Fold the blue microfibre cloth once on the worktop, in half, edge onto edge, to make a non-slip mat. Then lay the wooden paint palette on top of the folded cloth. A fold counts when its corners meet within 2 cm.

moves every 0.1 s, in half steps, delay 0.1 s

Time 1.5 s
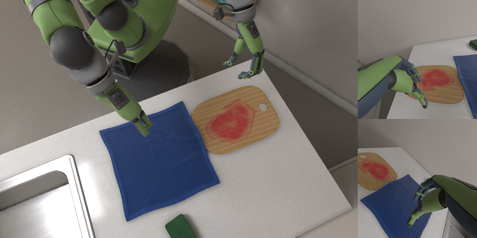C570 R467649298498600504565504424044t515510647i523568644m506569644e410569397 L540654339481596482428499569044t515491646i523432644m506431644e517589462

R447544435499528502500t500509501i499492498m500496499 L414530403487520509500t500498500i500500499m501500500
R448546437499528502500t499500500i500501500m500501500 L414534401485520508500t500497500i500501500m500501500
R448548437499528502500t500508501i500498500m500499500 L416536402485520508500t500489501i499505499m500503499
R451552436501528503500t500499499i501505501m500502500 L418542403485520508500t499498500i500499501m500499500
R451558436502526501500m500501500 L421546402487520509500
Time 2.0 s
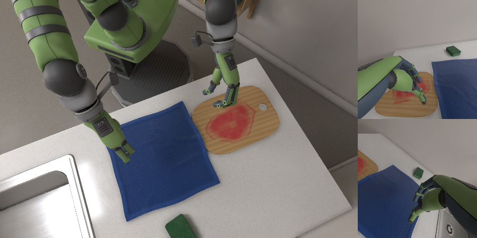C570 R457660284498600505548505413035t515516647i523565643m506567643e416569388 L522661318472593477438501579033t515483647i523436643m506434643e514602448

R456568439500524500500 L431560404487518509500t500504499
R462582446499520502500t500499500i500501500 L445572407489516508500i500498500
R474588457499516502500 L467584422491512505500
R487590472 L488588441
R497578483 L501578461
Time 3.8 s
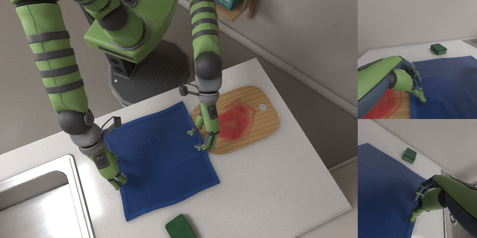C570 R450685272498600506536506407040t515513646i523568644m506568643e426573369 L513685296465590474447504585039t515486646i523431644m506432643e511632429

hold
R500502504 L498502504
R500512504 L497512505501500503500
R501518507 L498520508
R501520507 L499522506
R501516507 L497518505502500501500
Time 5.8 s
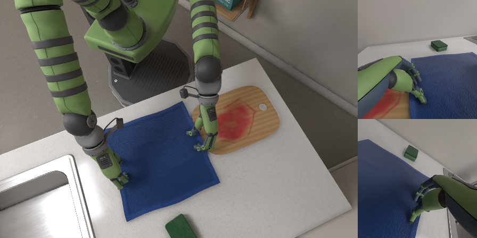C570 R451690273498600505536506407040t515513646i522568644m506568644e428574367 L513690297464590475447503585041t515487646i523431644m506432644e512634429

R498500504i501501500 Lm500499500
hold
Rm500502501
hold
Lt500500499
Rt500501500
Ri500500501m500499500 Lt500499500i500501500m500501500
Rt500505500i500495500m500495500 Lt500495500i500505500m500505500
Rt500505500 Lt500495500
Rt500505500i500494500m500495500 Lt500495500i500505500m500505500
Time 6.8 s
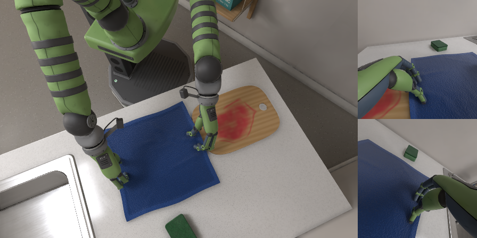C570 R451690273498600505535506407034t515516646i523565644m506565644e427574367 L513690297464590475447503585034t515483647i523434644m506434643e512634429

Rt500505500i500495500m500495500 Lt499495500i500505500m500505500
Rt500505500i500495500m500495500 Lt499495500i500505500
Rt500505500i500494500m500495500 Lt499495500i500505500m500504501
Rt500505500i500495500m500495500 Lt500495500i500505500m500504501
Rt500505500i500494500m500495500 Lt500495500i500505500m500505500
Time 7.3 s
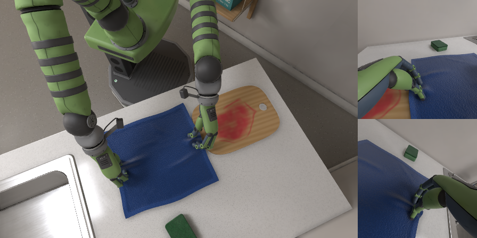C570 R451690273498600506536506407020t515522647i523557644m506557644e427574367 L512690297464590475447503585020t515476647i523442644m506441644e512634429

Rt500505500i500494500m500495500 Lt500495500i500505500m500505500
Rt499505500i500494500m500495500 Lt500496500i500505500m500505500
Rt499505500i500494500m500495500 Lt499496500i500505500m500505501
Rt500505500i500494500m500495500 Lt499496499i500505499m500505500
Rt500505500i500494500m500495500 Li500506500m500505500
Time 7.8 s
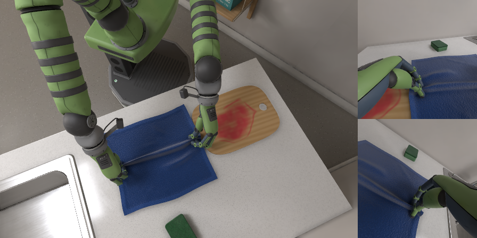C570 R451690273498600506536506407007t515527646i524548644m506549644e428574367 L513690297464590475447503585006t515471647i523450644m506449644e512634429

Ri499493499m500495500 Lt500496499i500505500m500505500
Rt500501500i499494499m500495500 Lt499500500i500506500m500505500
Ri499498499m500494500 Lt500498500i499504499m500501500
Rt501509500i498493497m500497498 Lt500486499i497509495m499504497
Rt501521499i496488494m499495496 Lt501474497i496514492m499507496
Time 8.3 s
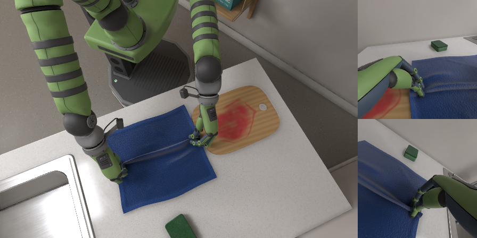C570 R451690273498600506536506407004t515525646i524544645m506544644e428574367 L512690297464590475447503585002t515470646i523454644m506452644e511634429

Rt502532497i494482490m499492494 Lt502468495i495517490m499509495
Rt502532497
Lt502469496
Li497518491
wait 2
R497486510 L497488510i498519490
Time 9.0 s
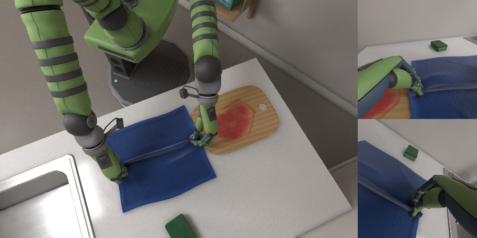C570 R451690273498600506535506407002t514527647i525543644m506545644e428574367 L512690297464590475447503585000t513468646i520454644m505452643e511634429

R493468519 L495470520
R488438534 L488438534
R481410549t503531496 L480412550i493516491
R475400566 L473400565i492515492m500510495
R467402577 L467402577
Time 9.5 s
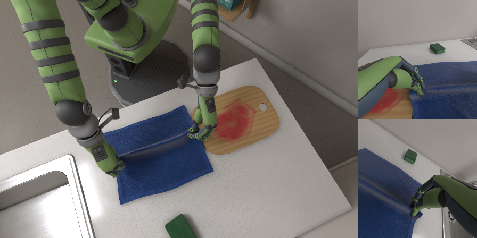C570 R448678279498600505536506407001t514527647i525543644m506545644e420570379 L510678303464590475447503585000t513467646i524455644m505452644e513619436

R465410587 L465412587t504470495i495517491
R464418594 L463418595
R461424599 L459426600
R459430603 L457430604i491513493
R459432604 L456434605
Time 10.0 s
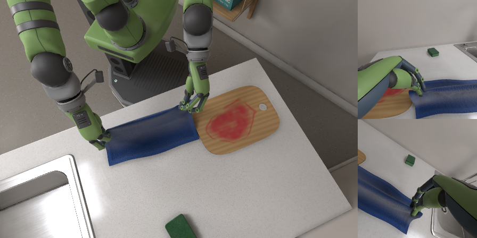C570 R441661298498600505535505407001t514527647i525543644m506545644e410568404 L502662322464590474447503585000t512467646i525457643m506451644e511595453

R459436603e469510625 L459436604i493515492
R462442593e476514610 L464444594i498517491
R469452578e481516591 L469452578i500517491
R476464559e485516568 L478464560
R484474543e488512548 L484474543
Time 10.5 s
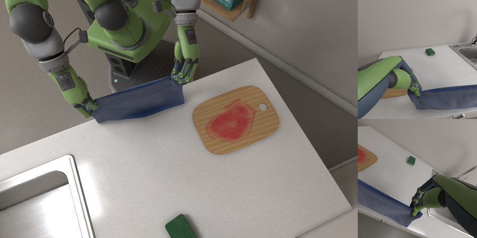C570 R434650316498600505535505407001t514527647i525543644m506545644e405571426 L495651340464590474447503585000t506468645i517457643m506450644e507580470

R490482526e494508526 L490484526
R496490513e497502512
R497496505500498500500e499500502
Re501500498 L500496504
hold
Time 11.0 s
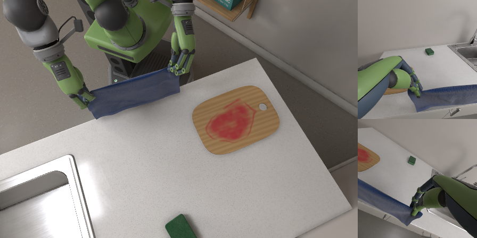C570 R433649319498600505536506407001t514527647i525543644m506545644e404571430 L494649343464590475447502585000t506468645i518457643m506450644e506579473

R501498503
hold
hold
hold
hold
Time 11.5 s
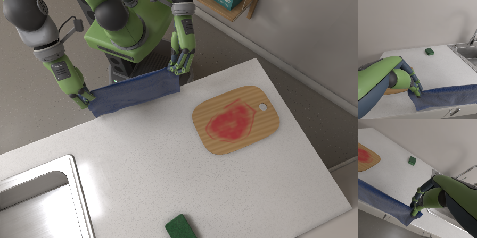C570 R433649319498600505536506407001t514527647i525543644m506545644e404571430 L494649343464590475447502585000t506468645i518457644m506450644e506579473

hold
hold
hold
hold
hold
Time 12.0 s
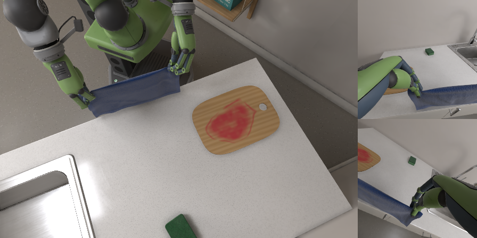C570 R433649319498600505536506407001t514527647i525543644m506545644e404571430 L494649343464590475447502585000t506468645i518457644m506450644e506579473

hold
hold
hold
hold
hold
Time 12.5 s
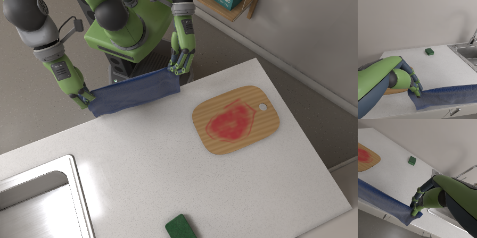C570 R433649319498600505536506407001t514527647i525543644m506545644e404571430 L494649343464590475447502585000t506468645i518457644m506450644e506579473

hold
hold
hold
hold
hold
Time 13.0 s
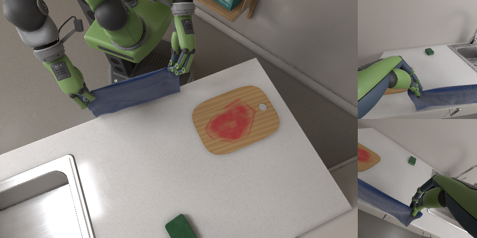C570 R433649319498600505536506407001t514527647i525543644m506545644e404571430 L494649343464590475447502585000t506468645i518457644m506450644e506579473

hold
hold
hold
R503518493502500501500 L503518493
R508538479505500503500 L510536480501500503500
R516556457510500503500 L518554458502500505500
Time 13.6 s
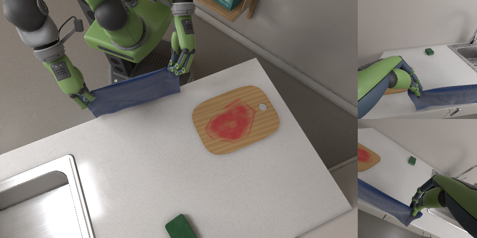C570 R433650319498600506536506407001t514527647i525543644m506545644e405571427 L494650342464590475447502585000t506468645i518457644m506450644e507580471

R526562437512500503500 L528562438504500506500
R532556420513500506500 L536556422503500508500
R537550409513500506500 L540550413503500508500
R539546406513500506500 L542546409503500508500
R539548406513500506500 L540548408503500508500
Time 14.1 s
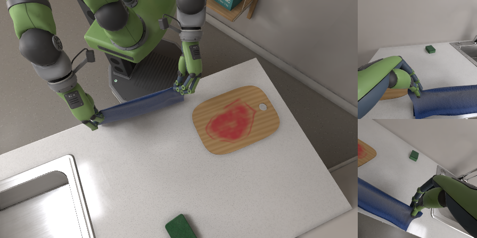C570 R439662304494599515536516408001t514527647i525543644m506545644e412567402 L499661328459589477447498585000t506468645i518457644m506450644e513594455

R537554409513500506500 L538554412503500508500
R535560413513500504500 L536562415503500508500
R533568418512500503500 L534568421503500508500
R530574424511500505500 L531574426504498506500
R524574436509500504500 L527574440502498505500
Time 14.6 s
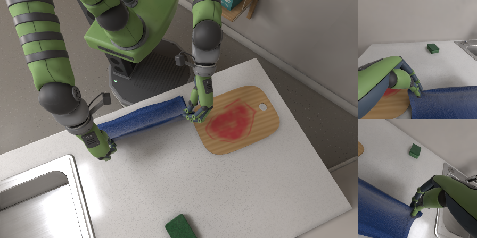C570 R446674286491596525535526410001t514527647i525543644m506545644e423571375 L507674310454587480448492585000t506468645i518457644m506450644e515618437

R520568450507500503500 L521570452502498505500
R513556464505500503500 L516556468
R509542476 L510542478501500503500
R504524487502500501500 L506524487
hold
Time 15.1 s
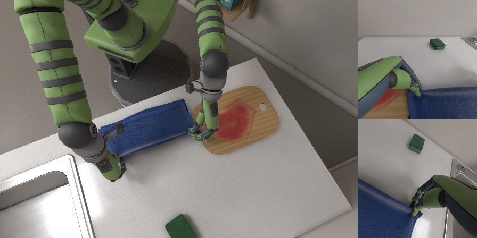C570 R450687276489595530534532411001t514527647i525543644m506545644e430577362 L510686300452586481447489584000t506468645i518457644m506450644e513636428

R500502500
hold
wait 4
R496498503
hold
hold
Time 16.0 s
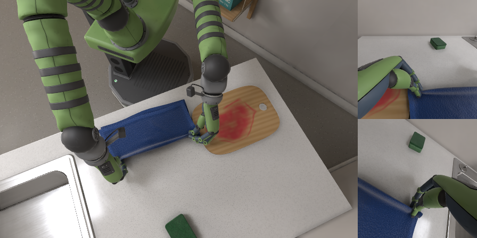C570 R450688276489595530534532411001t514527647i525543644m506545644e430577361 L511687300452586481447489584000t506468645i518457644m506450644e512638428

hold
R500496500 L499498502498500499500
R501496498496500498500t502521499i496492495m500498497 L500498500496500498500t509480499i502510494m500506496
R502494492493500497500t501503500i498508498m500510499 L503496493493500497500t509500502i504494499m500494499
R504492487488500497500t501491500i499520501m500517500 L506494487488500497500t508513501i504480500m500487499
R507492481485498495500t501486500i499518500m500515500 L508492484485500495500t507517501m500487500
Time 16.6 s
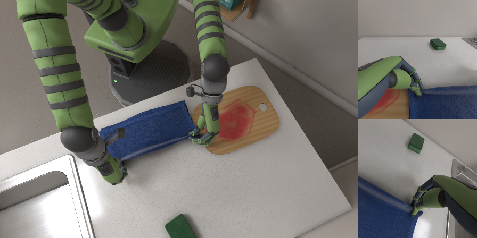C570 R450687274490596527534529410011t515528647i524553643m506555643e430577362 L511687298453586479447492585009t513471647i522449643m506443643e512638428

R510492480483500494500i499514500m500511501 L507492481483500494500t503514500i501484501
R510492480484500492500t500495499i499505499m500504500 L508492479483500494500t501505500i500495500m500497500
R507492481484500492500t500499500i500501500 L508492479483500494500i500499500
R508492479484500492500i500499500 L508494479483500494500t499499500
R508488479485500495500 L509490482484500492500
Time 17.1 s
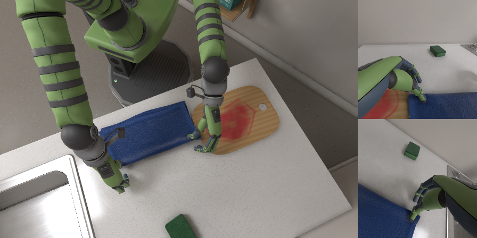C570 R452686269495599516536517408033t515517647i523565644m506565643e430576362 L513686293456584469447504585033t515483647i523435644m506435644e513638428

R508476484488500497500 L506470483486500487500
R505458489t500501500 L509446486487500481500
R496438494 L526432488484502472500
R483424498496500498500 L551434491482502464500
R466422506496500498500 L575446492480502459500
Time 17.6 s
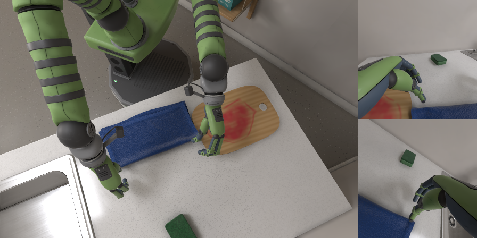C570 R453678266496599510536511407032t515518647i523565644m506565643e428575366 L518677289468586460450521584032t515483647i523435644m506435644e511636428

R451424514495500497500 L589458494479502456500
R439430521495500497500 L597470496479502456500
R433436528495500497500 L602476496479502456500
R430440531493500497500 L604482497479502456500
R428444530492500498500 L606486498479502456500
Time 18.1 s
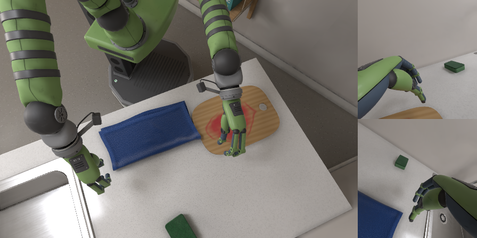C570 R441664269498600506536507407032t515518647i523565644m506565643e422571377 L540671286494585447462547580032t515483647i523435644m506435644e516635430

R425446531492500498500 L606494498480502455500
R427446531495500497500 L604506497479500456500
R432450530495500497500 L583532498483500465500
R441456525495500497500 L560550500488500474500
R452466521 L532560502492500485500
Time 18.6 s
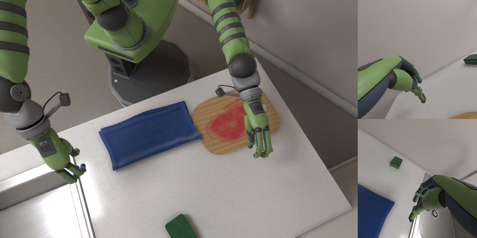C570 R427654275499600501536502407032t515518647i523565644m506565643e417569387 L560674284516576437478565573032t515483647i523435644m506435644e521644430

R465474517496500498500 L514552502
R477484511 L504534502
L499516502
L498504504500500500500
hold
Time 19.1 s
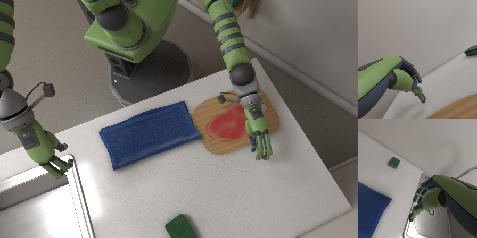C570 R423651276500600500536500407032t515518647i523565644m506565643e415568390 L562681284518574435480567571032t515483647i523435644m506435644e522648429

hold
hold
L495506506
L494514508
L494522508
L496524509
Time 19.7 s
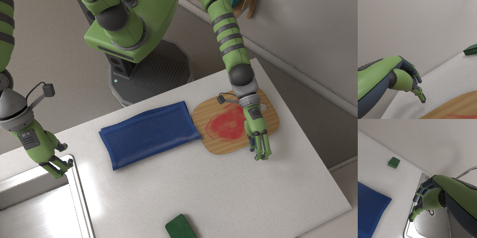C570 R423651276500600500536500407032t515518647i523565644m506565643e415568390 L562683284518574435480567572032t515483647i523435644m506435644e521646429

L497522507
L497518507
L489510513
L488504525e477450502
L483500545e464414509
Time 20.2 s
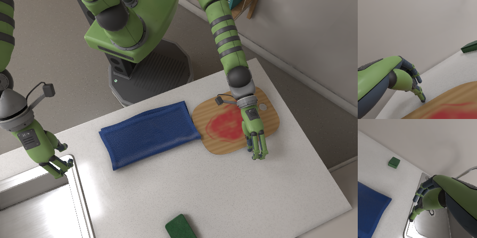C570 R423651276500600500536500407032t515518647i523565644m506565643e415568390 L560687286518574435480567571030t515481647i523435644m506435644e519642429

L481500566t500503499e459396516
L479498581e457390524
L478498587t500505499e462398528
L476498586e466410530
L474498585t500505500
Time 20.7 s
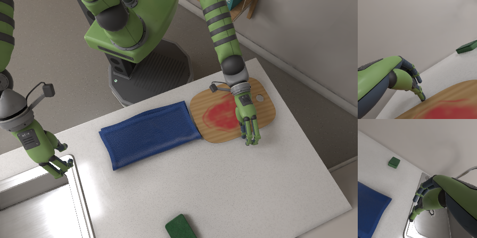C570 R423651276500600500536500407032t515518647i523565644m506565643e415568390 L556687300518574435480568571030t515480647i523435644m506435644e511621434

L473498584t500506499
L471500584
L474500576
L477500567
L483500554t500506499
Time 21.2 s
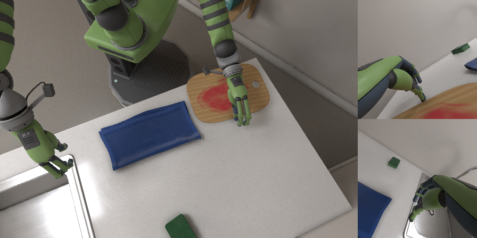C570 R423651276500600500536500407032t515518647i523565644m506565643e415568390 L552687316518574435480567571031t515481647i523435644m506435644e506607441

L485500541
L490500526t499507499
hold
hold
hold
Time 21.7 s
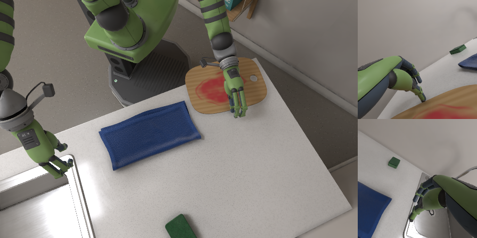C570 R423651276500600500536500407032t515518647i523565644m506565643e415568390 L550687321518574435480567571032t515483647i523435644m506435644e505604443

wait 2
L503478499498506499500
L505456504494512499500
L506442538486518498500e537466542
L501446580479522497500t500499500
L498462615477522498500t500497500
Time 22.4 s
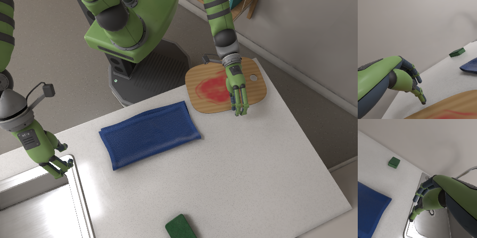C570 R423651276500600500536500407032t515518647i523565644m506565643e415568390 L550681324515571431485570569035t515486646i523435644m506435644e510599449

L495476631476522499500
L494486637476522499500
L493494639476520499500e548474557
L493498639474520499500e547484549
L494502637474520499500e548494543
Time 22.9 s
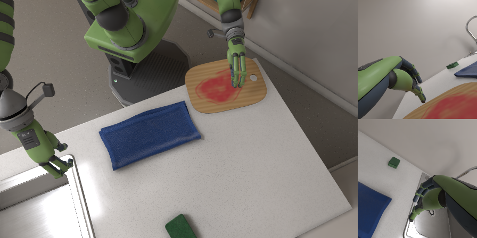C570 R423651276500600500536500407032t515518647i523565644m506565643e415568390 L549676349505558419496581558032t515483647i523435644m506435644e520591462

L496508638471518500500e556506536
L495516635469518500500e565522527
L497530632464516501500e575544510
L498546623460514501500e589572494
L501566600457510502500e610604489
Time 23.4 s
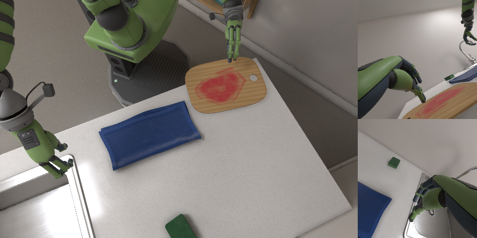C570 R423651276500600500536500407032t515518647i523565644m506565643e415568390 L548678376495539408502592539032t515482647i523435644m506435644e533596466

L502580574454506502500e624634491
L502582541454504504500e622652492
L501574512455502505500e605654495
L498552477463500502500e581630503
L494532453474500503500e561602512
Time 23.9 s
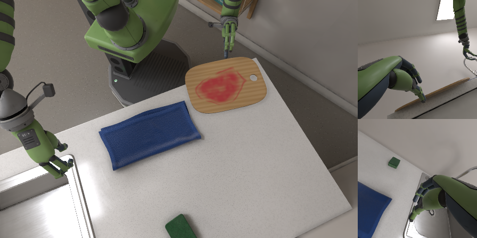C570 R423651276500600500536500407032t515518647i523565644m506565643e415568390 L548692386490509401501600509032t515482647i523435644m506435644e556624465

L495512446e544568519
L496502454e531542519
L498498472498500499500e519522516
hold
L499498497
